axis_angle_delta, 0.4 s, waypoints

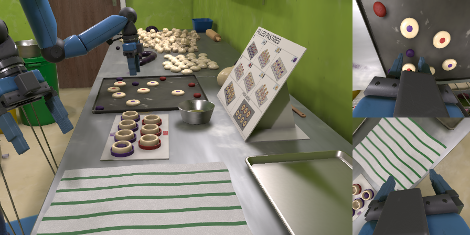R 395 -478 171, 50 -27 -82, -48 -88 0, 94. L 420 407 69, 8 -2 -100, -13 -99 1, 43. Base. Camera 681 -1099 456, -5 93 -37, 100 5 -1

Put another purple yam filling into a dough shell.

right position: 0.0 0.0 0.0
left position: -0.1 0.2 -0.3; rotation: 0.79 0.61 -0.02 0.6
base: 0.0 0.0 0.0
